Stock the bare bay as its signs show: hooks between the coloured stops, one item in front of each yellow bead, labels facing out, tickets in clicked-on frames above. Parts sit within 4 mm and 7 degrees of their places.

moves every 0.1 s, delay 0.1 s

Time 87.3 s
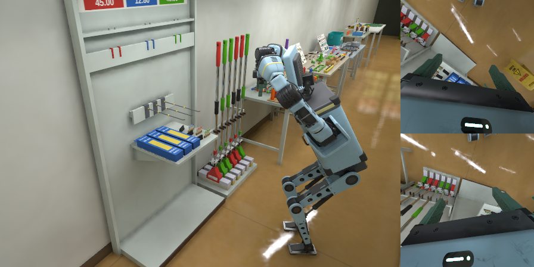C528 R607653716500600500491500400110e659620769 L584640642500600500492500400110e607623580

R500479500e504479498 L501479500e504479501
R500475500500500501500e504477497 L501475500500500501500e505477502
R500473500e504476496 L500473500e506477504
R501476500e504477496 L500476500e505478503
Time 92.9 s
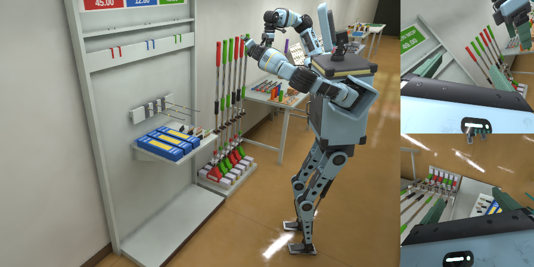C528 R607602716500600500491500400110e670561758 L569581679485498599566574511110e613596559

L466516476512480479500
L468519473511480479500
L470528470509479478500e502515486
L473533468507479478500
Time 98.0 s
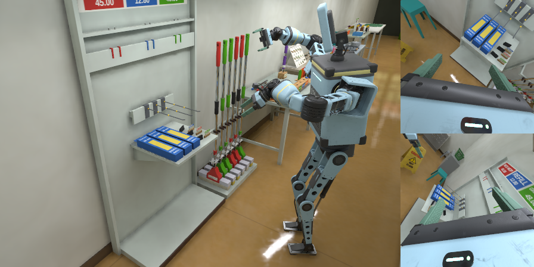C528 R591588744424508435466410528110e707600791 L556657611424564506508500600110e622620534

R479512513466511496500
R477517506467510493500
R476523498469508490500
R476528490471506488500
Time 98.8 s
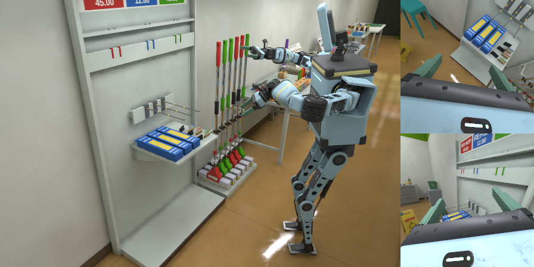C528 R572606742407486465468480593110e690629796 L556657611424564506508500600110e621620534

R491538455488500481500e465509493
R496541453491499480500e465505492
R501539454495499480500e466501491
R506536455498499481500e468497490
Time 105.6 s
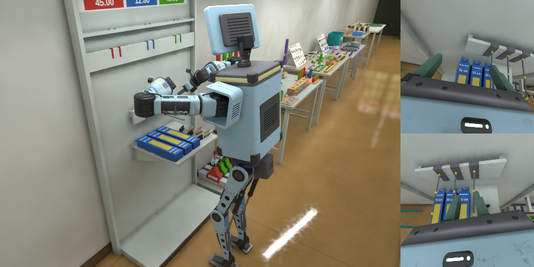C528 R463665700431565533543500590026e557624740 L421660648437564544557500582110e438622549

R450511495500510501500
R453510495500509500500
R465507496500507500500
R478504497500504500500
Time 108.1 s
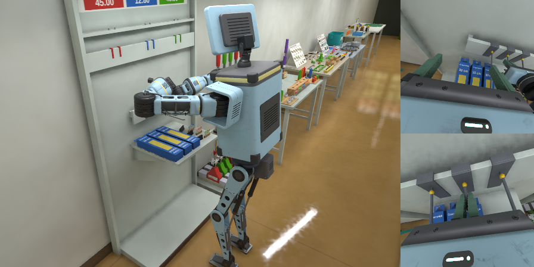C528 R431690702438565544557500582005e531640717 L421660648437564544557500582110e438622549

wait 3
R500497500
R500491500
R500481500e500486503
R501473499
R505468497 L500500500
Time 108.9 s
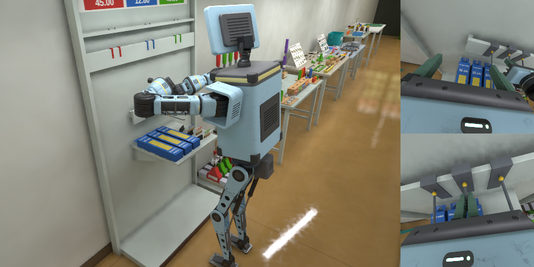C528 R431687702438565544557500582005e530637718 L421660648437564544557500582110e438622549

R508465493
R512459492
R514456491
R510452492
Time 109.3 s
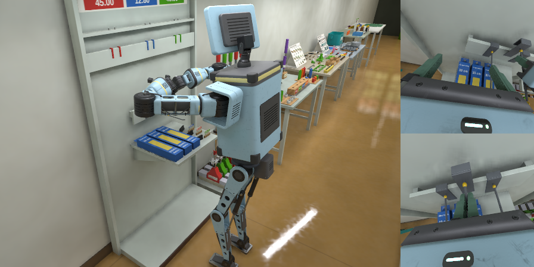C528 R434671700438565544557500582005e532629720 L421660648437564544557500582110e438622549

R505449496
R502448498
R500448499500500501500
R500448500
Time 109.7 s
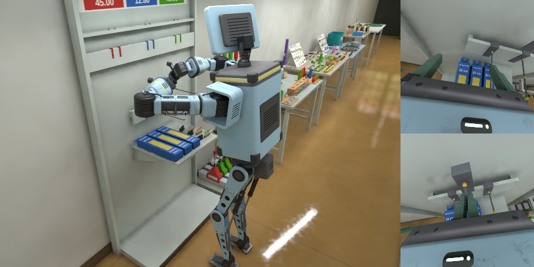C528 R437650698438565544557499582005e533617721 L421660648437564544557500582110e438622549

R500446500e502470493
R500447500e502470491
R499446499
R499448499
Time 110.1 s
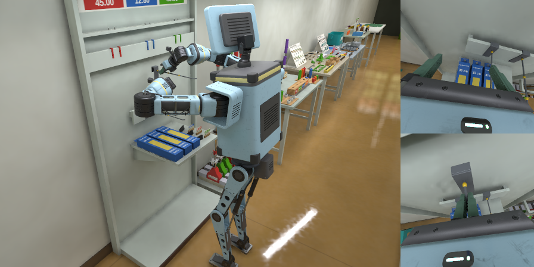C528 R437627698437564544557500582005e534605718 L421660648437564544557500582110e438622549

R500447500
R500447500
R500447500
R500450499
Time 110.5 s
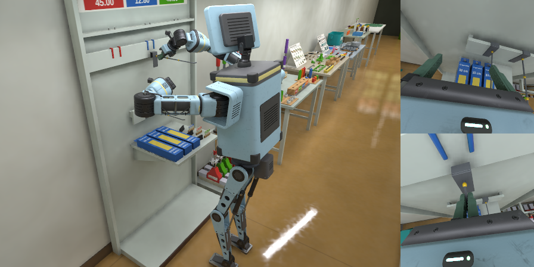C528 R437607698438565544557500582005e533594712 L421660648437564544557500582110e438622549

R500455500
R499464501500499501500
R498473501
R499482501
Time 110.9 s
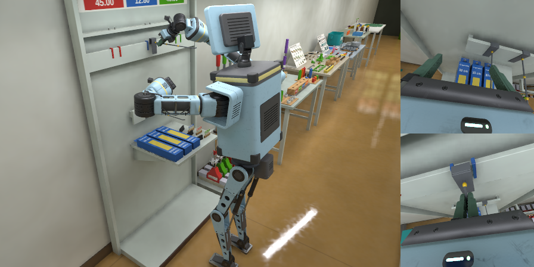C528 R436584698437565544557500582005e533585703 L421660648437564544557500582110e438622549

R499490500
R499495500
hold
hold
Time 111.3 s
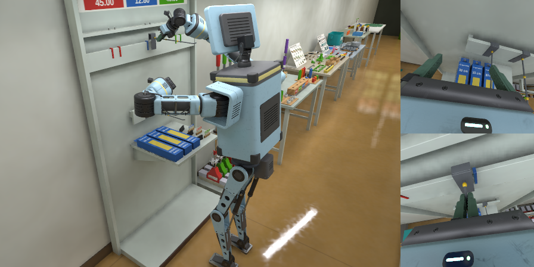C528 R436579698437564543557500582005e532583700 L421660648437564544557500582110e438622549

hold
hold
R498499503500501499500
R495499505499501498500
R491499507499500497500
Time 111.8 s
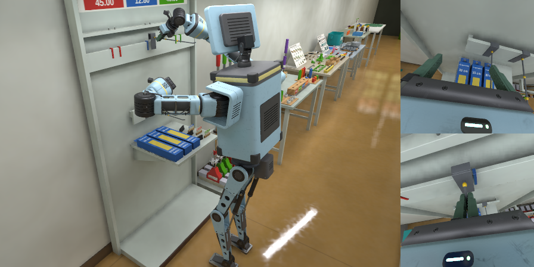C528 R435579699438565544558500582005e532583699 L421660648437564544557500582110e438622549

R489499509499500497500
R489498509
R491499507
R495502504
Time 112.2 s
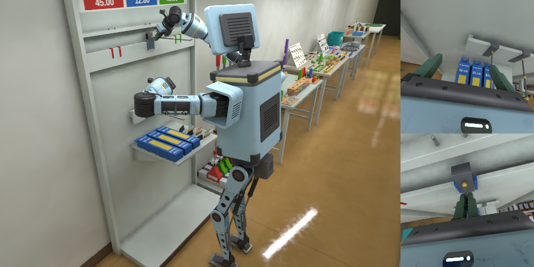C528 R430579703440568543558499582005e529582691 L421660648437564544557500582110e438622549

R498505503
R498508503
R498511503
R498513502
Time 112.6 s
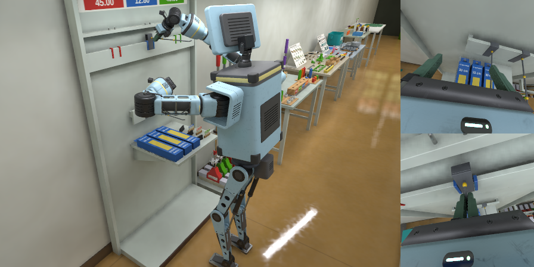C528 R430581703440568543558499582005e528583691 L421660648437564544557500582110e439622549

R499512502501500502500
R500509502
R500507502501500501500e504501510
hold
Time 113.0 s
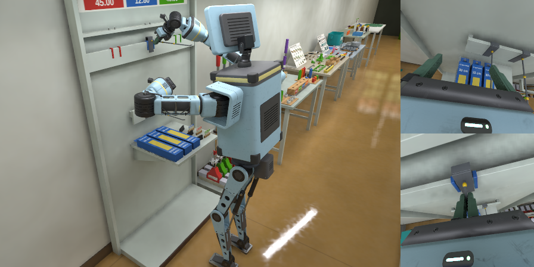C528 R430585703439566544558499582005e529586697 L421660648437564544557500582110e438622549

hold
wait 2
R499501500
hold
hold
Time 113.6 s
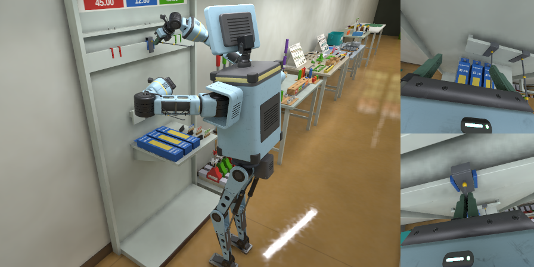C528 R430585703439566544558499582005e530585698 L421660648437564544557500582110e438622549

hold
R500503501
R500505501
R500508500
R500511500
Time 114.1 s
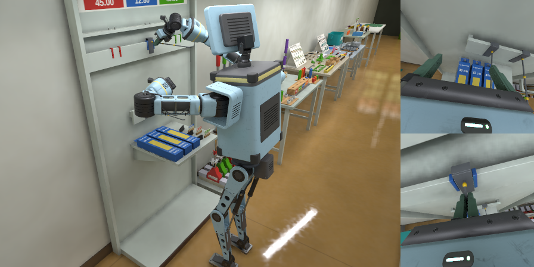C528 R430587703439565544558499582005e530586699 L421660648437564544557500582110e438622549

R500510500
R500506500
hold
hold
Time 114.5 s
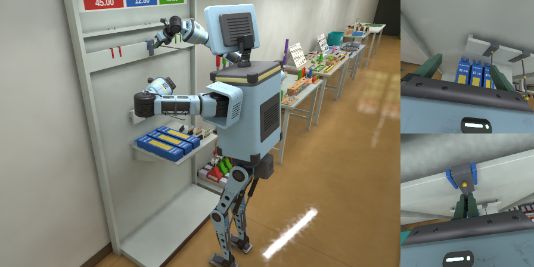C528 R430590703439565544558499582005e530588702 L421660648437564544557500582110e438622549

hold
R500501500500500500525
hold
hold
hold
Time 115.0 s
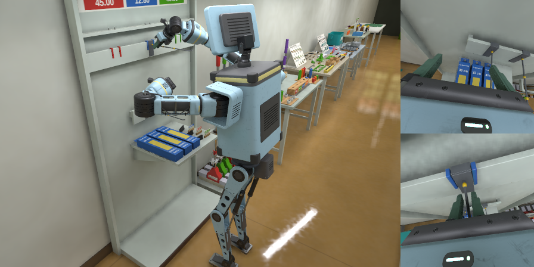C528 R430591703438565544558499582027e530588702 L421660648437564544557500582110e438622549

R501497499
R504492497
R508486496
R513480496
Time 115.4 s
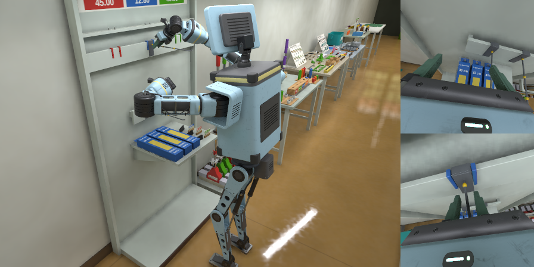C528 R431589703439565544558499582030e530587702 L421660648437564544557500582110e438622549

R519481504
R524489517
R528498531499500499500
R529503539
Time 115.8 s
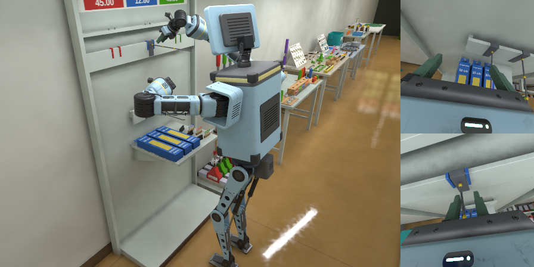C528 R439582705438565544558499582030e535584706 L421660648437564544557500582110e438622549

R528510539500500499500e528508536
R525517533
R519527522
R512542512
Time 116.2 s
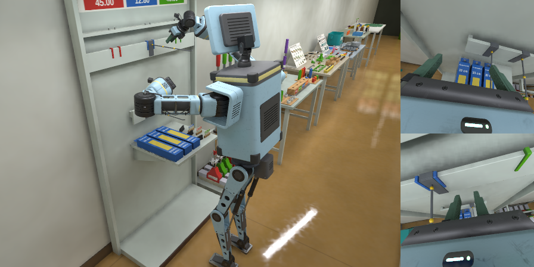C528 R451586721439566544557499582030e547588722 L421660648437564544557500582110e439622549

R506549505 L500501502500500500460
R504553501500500500500 L501501507500500500460
R505553499500500501500 L503504514500500500460
R505554500 L505507523500500500460
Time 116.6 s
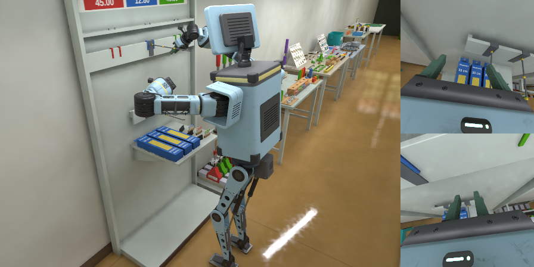C528 R455606724439566544557499582030e552600732 L421660649437564544557500582087e438622551

R505554500500500501500e510525513 L506509529500500500460
R504554500e509524512 L506510531500500500472
R503553498500500501500e506526509 L506510532
R500553495e501527505 L506510532
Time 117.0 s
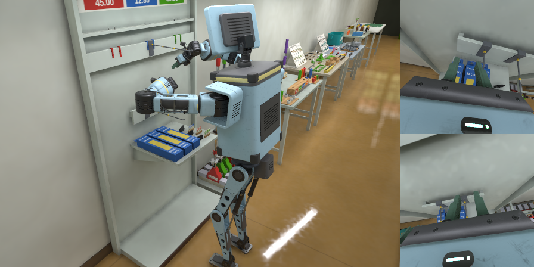C528 R457629724438565544557499582030e556611738 L423664661437565544557500582030e437624563

R495550491e496524500 L506507532
R490551487 L507510530
R486547484 L505509526
R486546483 L503506519
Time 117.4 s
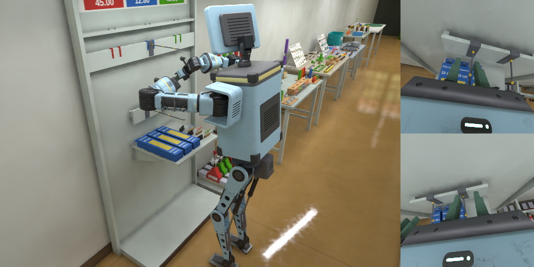C528 R455652720437564544557500582030e554622738 L426668675437564544557500582030e439626577

R488539485 L502503511
R492526490 L502501505
R495515494 L501500501
hold
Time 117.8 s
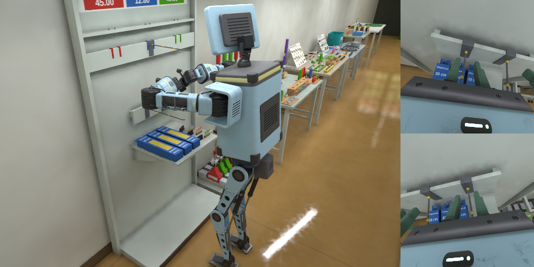C528 R450668714437564544557500582030e548631734 L427670680437564544557500582030e440627583

hold
R500500500
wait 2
R498506502500500500496 L497506502500500500496
R495513504 L493513504
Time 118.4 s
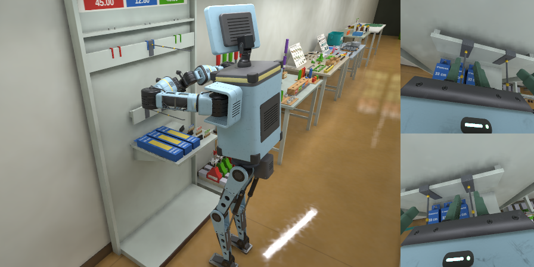C528 R450670713437564544557500582030e548632734 L427670680437564544557500582030e440627583

R492521506 L489521507
R490525508 L487524508
R491526508 L488525508
R492525508 L489523507
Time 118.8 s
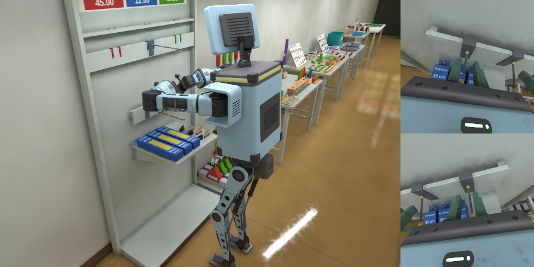C528 R447678715437564544557500582026e547636733 L423678683437565544557500582026e440632585

R493522506 L491521506
R494518505 L493519504
R495513503 L496514503
R497509502500500500474 L497509502500500500474
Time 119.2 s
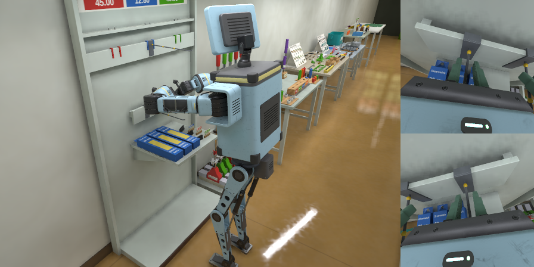C528 R443688718437564544557500582026e545641731 L419687685437565544557500582026e442637587

R499505501 L499505501
R500503501
L500500500
hold
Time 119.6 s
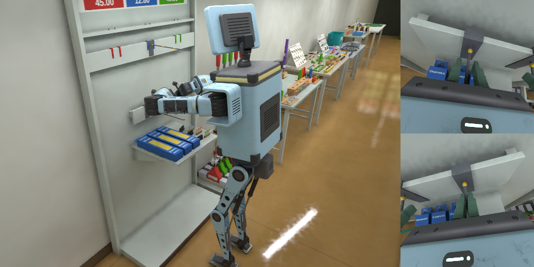C528 R443690719437564544557500582005e545642730 L418690686437564544557500582026e442638588

hold
L499500500
hold
hold
R500496501 L499496500
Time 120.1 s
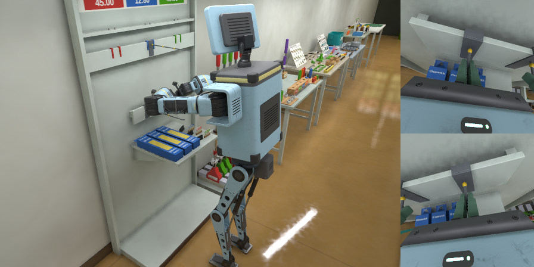C528 R443690719437564544557500582005e545642730 L418690686437564544557500582005e442638588

R500491500 L499490500
R500481500 L500480501
R501473499 L500473500
R505468500 L502469495
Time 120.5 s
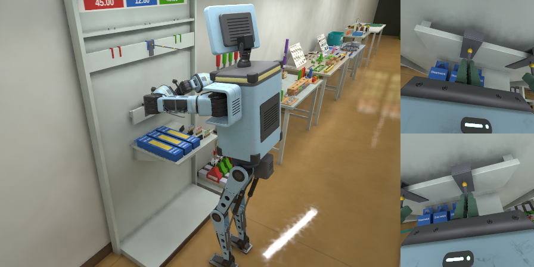C528 R443685719437564544557500582005e545641731 L418684686438565544557500582005e442636587

R512466500 L504466489e495479489
R519462501e514477512 L505462482e494476483
R523459504 L504459477
R522456509 L499456476
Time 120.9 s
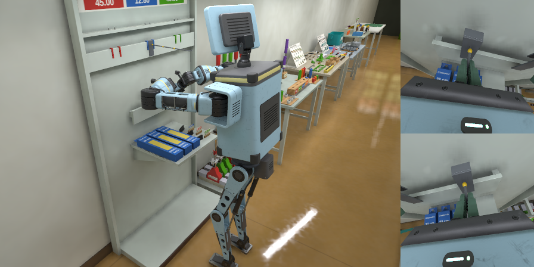C528 R449670720437564544557500582005e549633735 L419669680437564544557500582005e440628582

R519456513 L493456478
R515454517 L488454480
R514454519 L487454481
R514453520 L486453480
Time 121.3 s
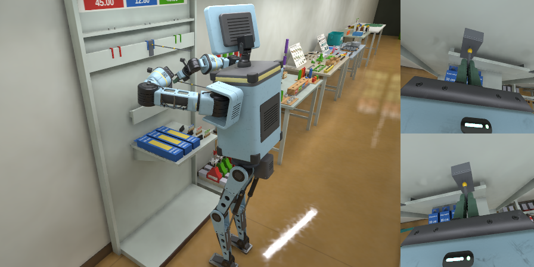C528 R456650726437565544557500582005e557623739 L416649671438565544557500582005e438618572

R514453519 L486453480
R514453520 L485453481500500501500
R513453520 L485453481e504479484
R513454520 L486454481
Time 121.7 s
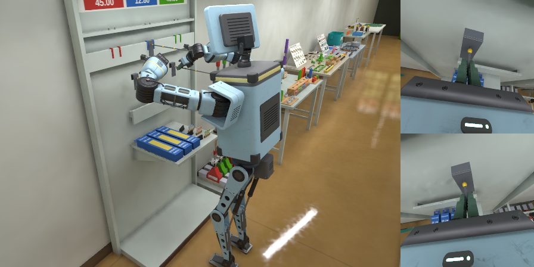C528 R462629735437565544557500582005e564614742 L410629662437564544557500582005e439610564

R514454519 L487454481
R514452519e513479499 L486453480
R514453519 L486452480
R514453520500500501500 L486452481
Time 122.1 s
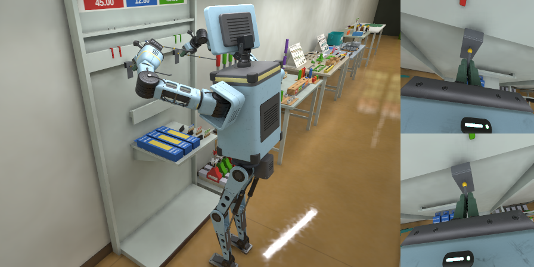C528 R467612742437565544557500582005e569605742 L405611655437564544557500582005e441602558

R514454520 L487454482
R513456519 L487456483
R510459515 L489459486e508482501
R506467509 L492467491e507484505
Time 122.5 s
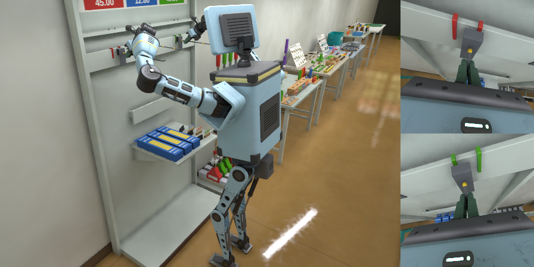C528 R474590752437565543557501582005e572598740 L398589646438565544557500582005e444595557

R502474505 L495474496e506487506
R500484503 L497484499
R499490502 L499491500
L500495500
